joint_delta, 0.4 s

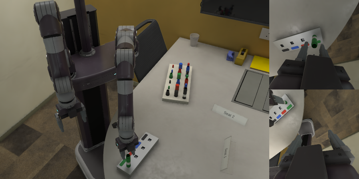R joints 15 5 25 119 0 31 -15, 341 -264 318, 0 0 -100, 0 -100 0, 94. L joints -32 70 6 65 0 39 27, 491 -80 127, 0 1 -100, -8 -100 -1, 42. Torso joints 806. Base. Camera 1148 -443 1184, -64 40 -65, 54 84 -1

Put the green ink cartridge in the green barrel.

R499500501500500499501500 L508458506534500503520488 B500500500
